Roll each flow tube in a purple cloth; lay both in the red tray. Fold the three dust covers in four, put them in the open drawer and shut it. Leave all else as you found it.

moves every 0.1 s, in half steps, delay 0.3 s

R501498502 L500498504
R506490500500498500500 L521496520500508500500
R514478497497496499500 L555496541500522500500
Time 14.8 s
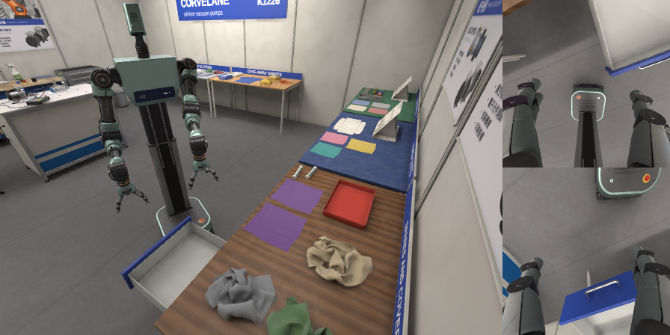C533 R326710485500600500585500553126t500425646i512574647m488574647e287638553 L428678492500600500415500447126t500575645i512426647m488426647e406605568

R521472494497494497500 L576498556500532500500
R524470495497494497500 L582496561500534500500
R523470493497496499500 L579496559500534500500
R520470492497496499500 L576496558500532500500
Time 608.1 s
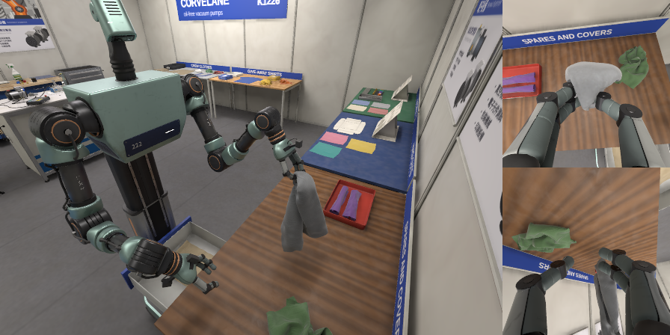C533 R461667352556579524460500592036t500473646i512526647m488526647e362636380 L535617416547583469435508424001t500512646i512494647m488494648e460624463

L497536510507500512500
L500536511507500512500
L506532526505500509500
L512528542505500507500
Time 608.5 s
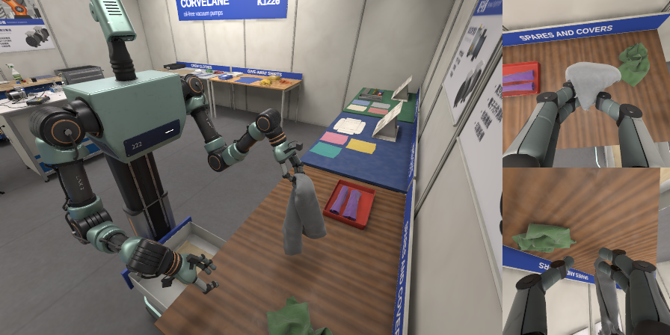C533 R461667352556579524460500592036t500473646i512526647m488526647e362636380 L535620416544585471435508424001t500512646i512494647m488494648e460625464

L516524552505500507500
L517524554505500509500
L517526554505500509500
R498498501 L516528552505500507500
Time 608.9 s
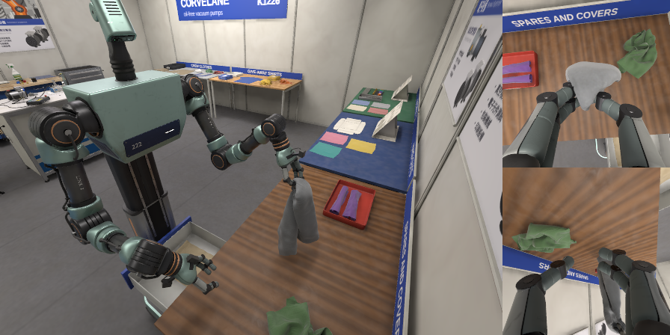C533 R461667352556579525460500592036t500473646i512526647m488526647e362636380 L537629423537590476435506425001t500512646i512494647m488494648e465626475

L513534551504500505500
L513540549502500506500
L510544548502498506500
L510546548504498505500
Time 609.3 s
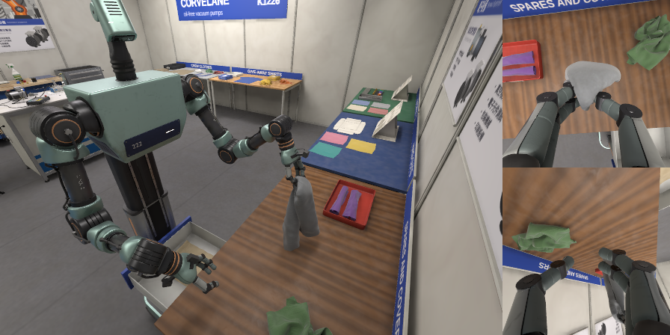C533 R461666352556579524460500592036t500473646i512526647m488526647e362636380 L540634433532592479434506425001t500512646i512494647m488494648e469625485

L510546548504498505500
L512544547501498504500
L513546549501500504500
L510544548503500503500
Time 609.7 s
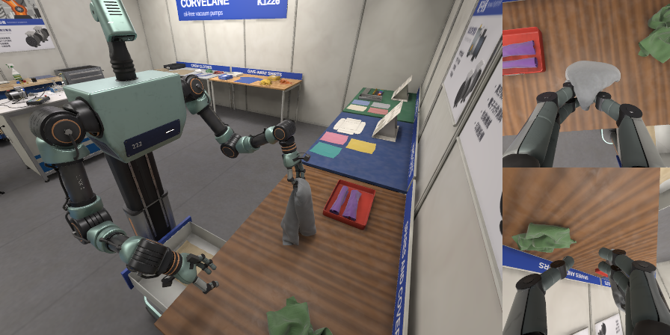C533 R461666352556579524460500592036t500473646i512526647m488526647e362636380 L543644444528594482435505424001t500512646i512494647m488494648e470625497

L510544548504498505500
L510546548502498506500
L511544545501500504500
L512544547503500503500
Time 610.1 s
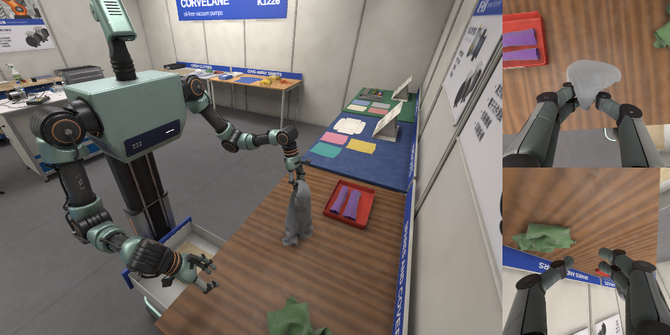C533 R461666352556579524460500592036t500473646i512526647m488526647e362636380 L546655454525595484435504424001t500512646i512494647m488494648e470624508

L511546549504498505500
L510544548502498506500
L510544548504498505500
L510546548503498503500
